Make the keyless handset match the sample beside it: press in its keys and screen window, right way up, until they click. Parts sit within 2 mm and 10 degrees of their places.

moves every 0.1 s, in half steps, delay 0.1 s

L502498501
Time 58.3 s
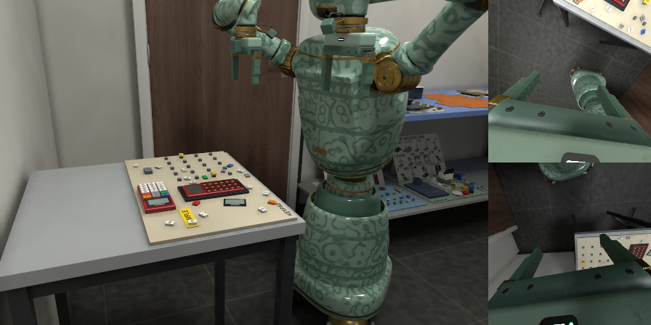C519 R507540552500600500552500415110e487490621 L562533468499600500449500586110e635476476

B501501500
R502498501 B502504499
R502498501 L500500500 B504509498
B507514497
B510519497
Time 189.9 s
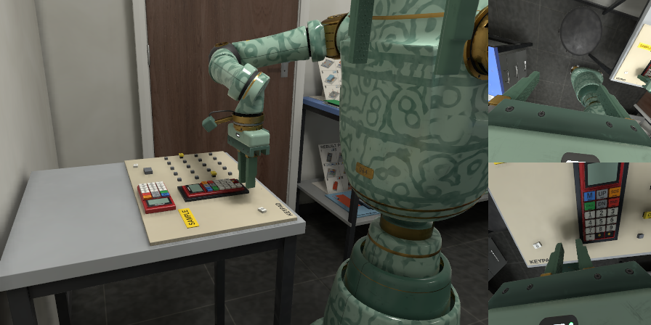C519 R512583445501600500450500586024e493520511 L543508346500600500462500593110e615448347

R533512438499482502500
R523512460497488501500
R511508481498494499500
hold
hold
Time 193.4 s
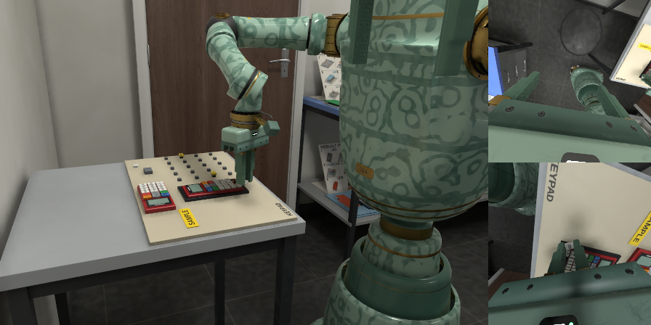C519 R507583454500600499455499411017e491500519 L543508346500600500462500593110e615448347

R479506541503386499500
R481506537503396499500
R486506531503420499500
R490506522500446500500
R495504511500472500500
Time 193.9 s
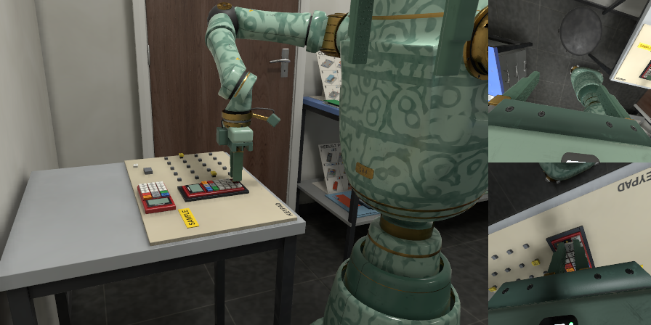C519 R503585463501600500533500406017e492495525 L543508346500600500462500593110e615448347

hold
hold
hold
hold
R504502500500498500500
R506504501
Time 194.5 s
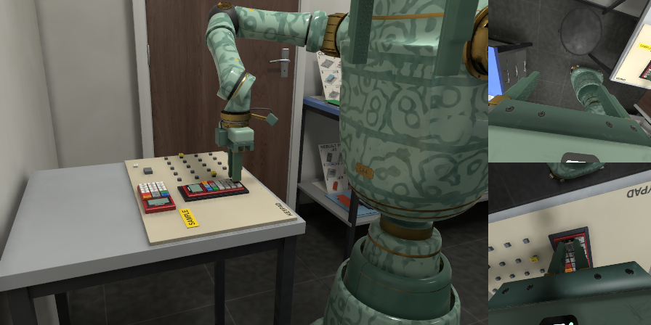C519 R503586463501600500538500407017e492495525 L543508346500600500462500593110e615448347

R506506501501498498500
R504506502
R502506501
R499502502500500500505
hold
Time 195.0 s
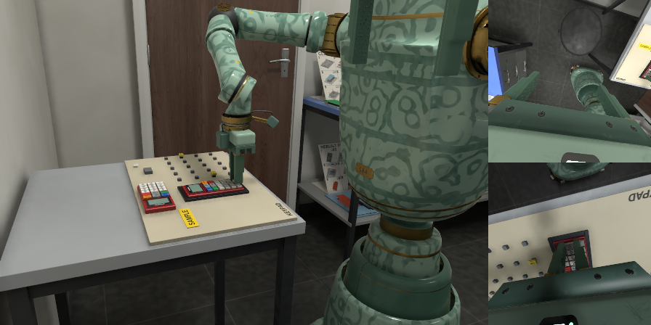C519 R504587464502600500539500408021e492496525 L543508346500600500462500593110e615448347

hold
R500500500
R500498500
R500492500499500502500
R500486500499500502479
R500488500
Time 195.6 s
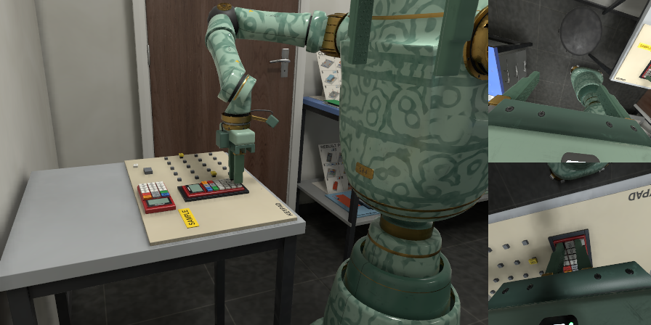C519 R503586464501600500539500408022e492495525 L543508346500600500462500593110e615448347

hold
hold
hold
hold
R502502501
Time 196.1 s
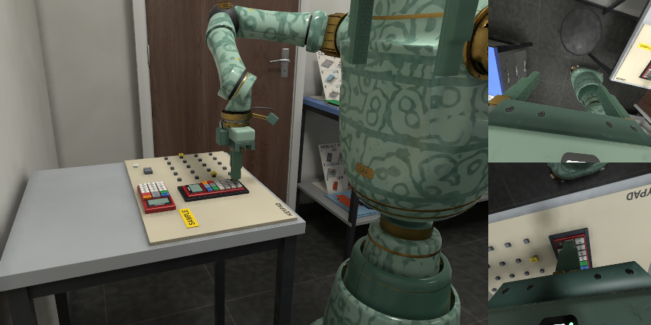C519 R503585464501600500539500408000e492494526 L543508346500600500462500593110e615448347

R502510501
R502518501
R500522500
R500520500
R500522500
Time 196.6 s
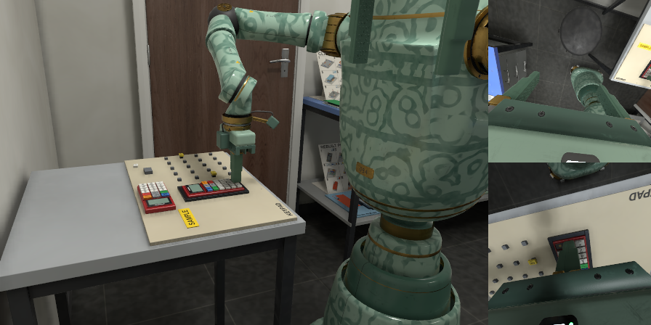C519 R504587464501600500539500408000e492496525 L543508346499600500462500593110e615448347

hold
hold
R500500500
R497484503500504500519
R477476512500518500500
R452480524498536499500
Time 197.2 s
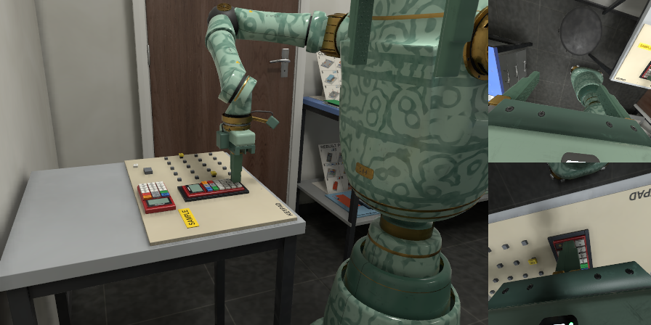C519 R503586464500600500537500407019e492494527 L543508346500600500462500593110e615448347

R421488539498556499500
R398492550500572500500
R385492555500582500500
R382494556499584502500
R381498558499584502500
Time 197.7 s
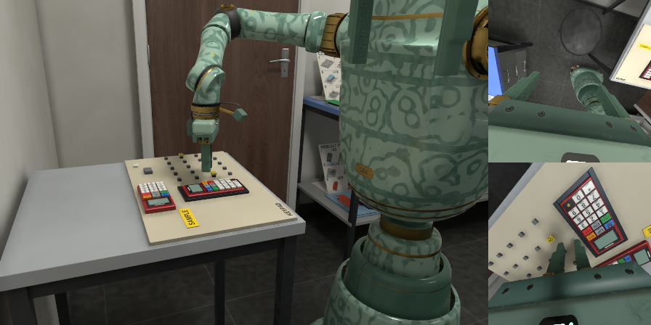C519 R479583475501600500479500402019e495496539 L543508346500600500462500593110e616448347

R381502558500584500500
R381504558500586500500
R382504556502584501500
R388506552501580503500
R398508546501572503500
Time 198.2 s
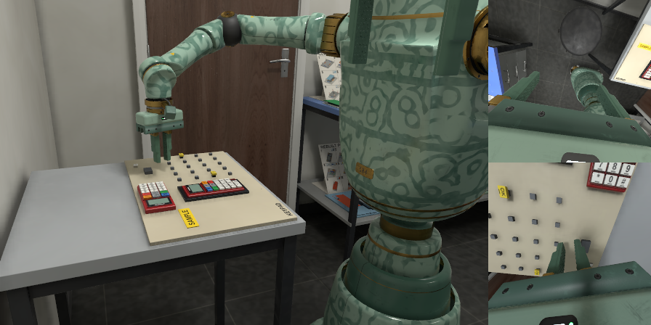C519 R448584490502600500418501443019e494502537 L543508346499600500462500593110e616448347

R422508537499556502500
R447506524499538502500
R473504512501520503500
hold
hold
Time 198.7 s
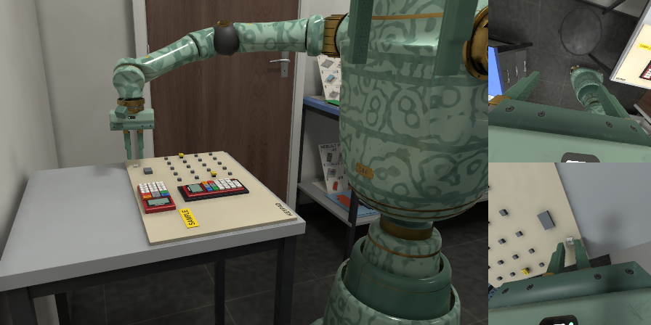C519 R433586498501600500402501478019e492506530 L543508346500600500462500593110e616448347

hold
hold
R502510501
R502520501
R502524501
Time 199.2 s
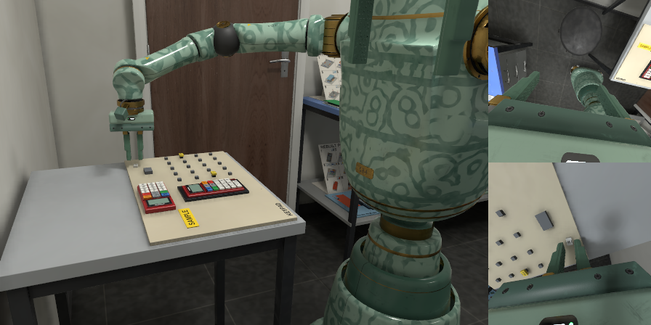C519 R433588498501600500402501478019e492507530 L543508346500600500462500593110e615448347

R500520500
hold
R501504498500500500491
hold
R502500501
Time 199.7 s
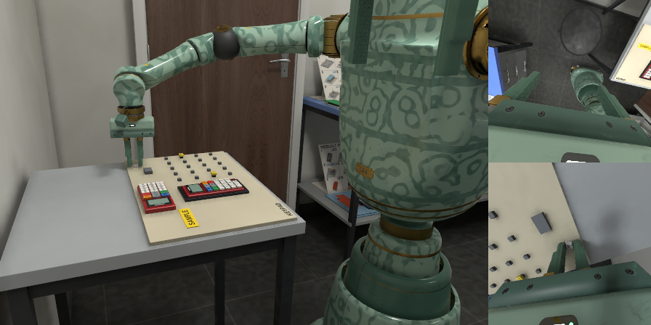C519 R433591498501600500402501478011e492509529 L543508346500600500462500593110e615448347

R502498501500500500497
R502496501
R500478500
R503462499500502500500
R519466493500520500500
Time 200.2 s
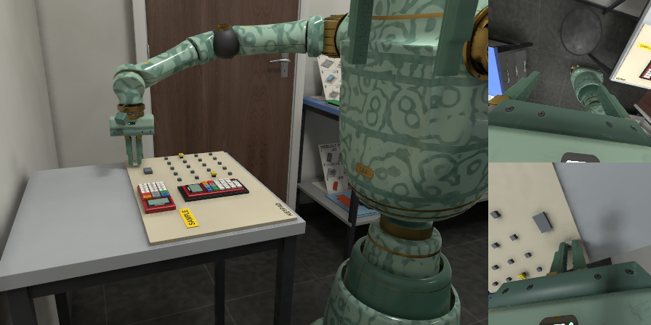C519 R434587497501600500402501478011e492507530 L543508346500600500462500593110e615448347

R537482486500544500500
R556492477500572500500
R573492470498592499500
R584492466498604499500
R586494465500608500500
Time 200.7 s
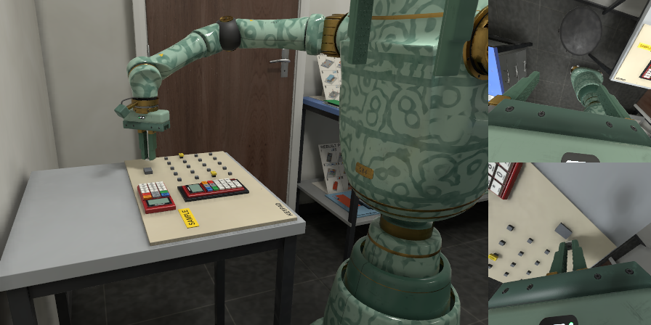C519 R449584491500600500409500542011e495502540 L543508346500600500462500593110e615448347

R586496465500610500500
R585496464500610500500
R586498465498610499500e504498511
R587500463498608499500e501504503
R587500463499608497500
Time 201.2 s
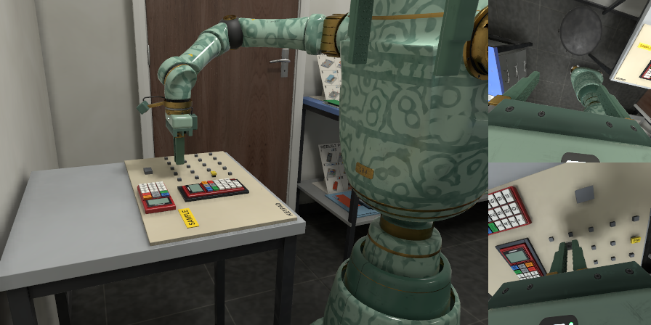C519 R471583481499600500483500599011e496502544 L543508346500600500462500593110e615448347

R587502463499610497500
R586504465500610500500
R585506464500608500500
R582508465499602497500
R573508470499594497500
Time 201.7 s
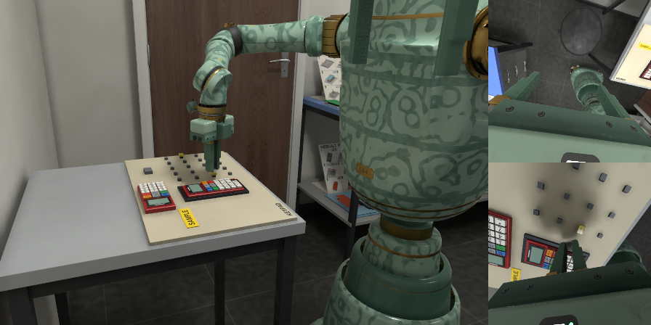C519 R493584472500600500571500571011e496509541 L543508346500600500462500593110e615448347

R556508477498574499500
R540506485500550500500
R521502492500526500500
R508500497
hold
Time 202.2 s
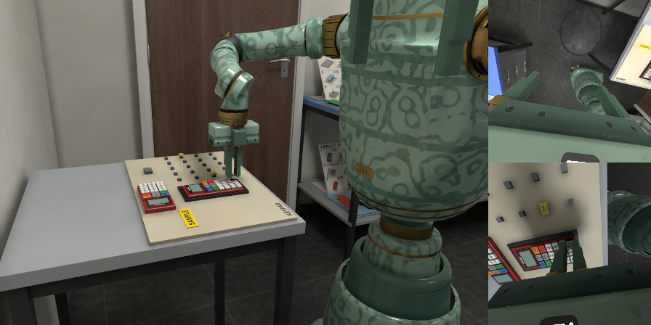C519 R501585468500600500593500538011e495514538 L543508346500600500462500593110e615448347

hold
hold
R500502500499500497500
R500506500
R500506500e498496499
R500506500
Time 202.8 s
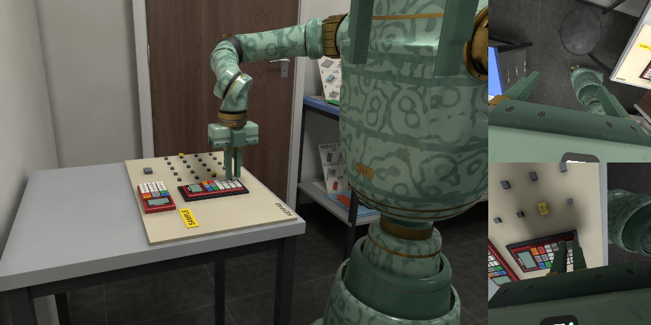C519 R501586468501600500593499538011e495514538 L543508346500600500462500593110e615448347

hold
R500502500500500500505
hold
R500498500
R502492501
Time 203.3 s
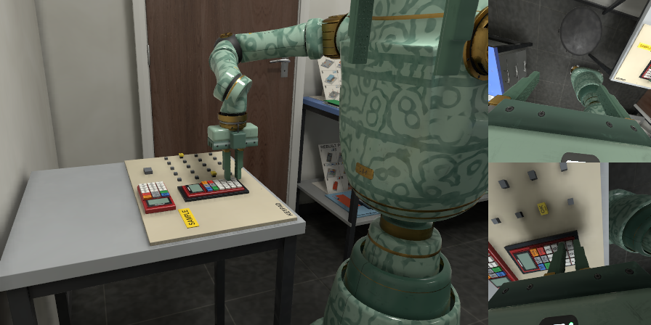C519 R501587468502600500593499538016e495514538 L543508346500600500462500593110e615448347

R502486501501500503484
R502488501
R500494500500500500500
hold
R499502502
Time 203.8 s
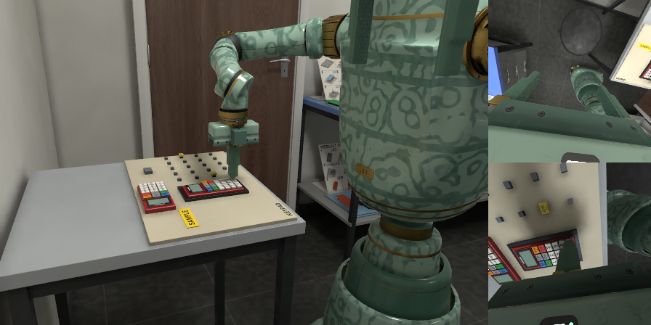C519 R501585468501600500593499538000e495513538 L543508346500600500462500593110e615448347

R502510501
R502518501
R500522500
R500522500
hold
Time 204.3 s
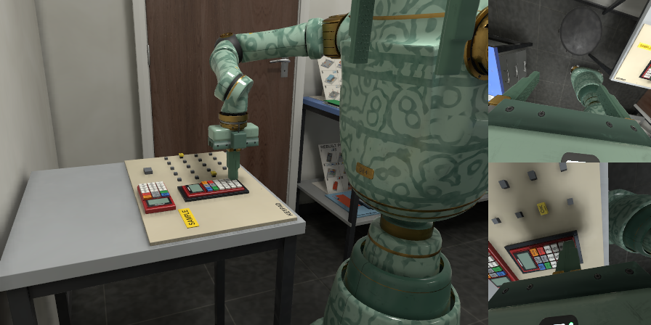C519 R501587468501600500593500538000e495514538 L543508346499600500462500593110e615448347

R499522502
hold
hold
R500502500
R502482501500500500540
R507462499500500500540
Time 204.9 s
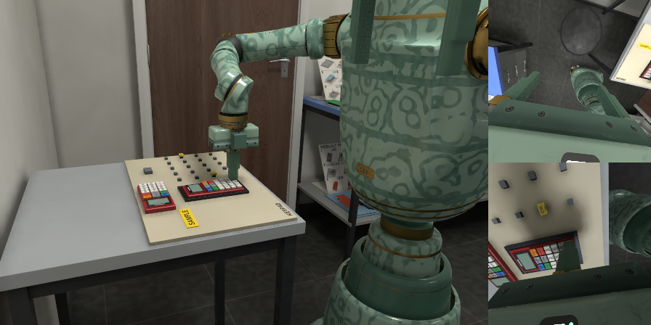C519 R501587468501600500593499538000e495514538 L543508346500600500462500593110e615448347

R518446499500500500540
R527430499500500500540
R532416497500500500540
R534410498500500500538
R532414497
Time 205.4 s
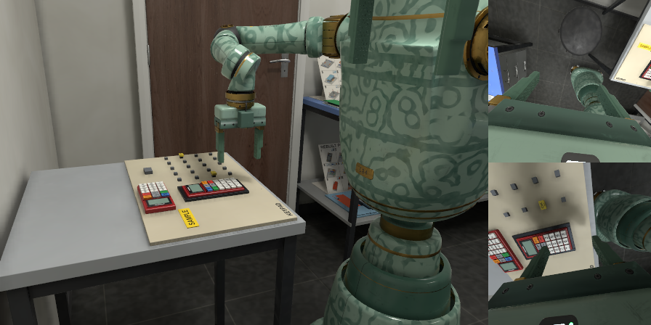C519 R507570467500600500593500538097e494505538 L543508346500600500462500593110e615448347

R525434498
R518456499501500498500e499470497
R511478501
hold
hold
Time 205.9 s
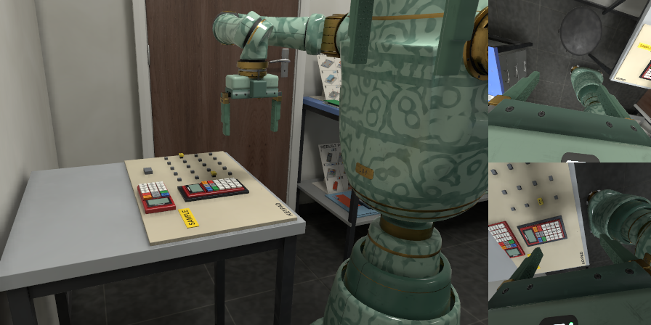C519 R511557467501600500593499538110e494499537 L543508346500600500462500593110e615448347

hold
hold
hold
hold
hold
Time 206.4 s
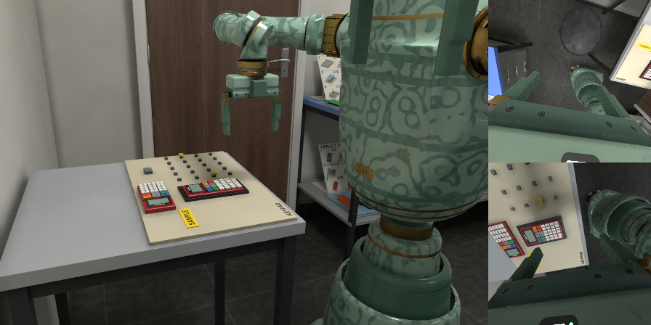C519 R511557467501600500593499538110e494499537 L543508346500600500462500593110e615448347

hold
hold
hold
hold
hold
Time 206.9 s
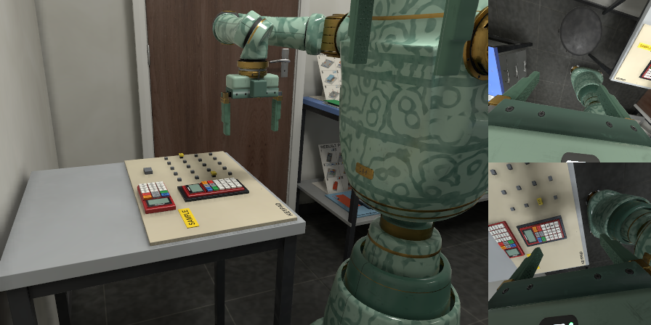C519 R511557467501600500593499538110e494499537 L543508346500600500462500593110e616448347

done
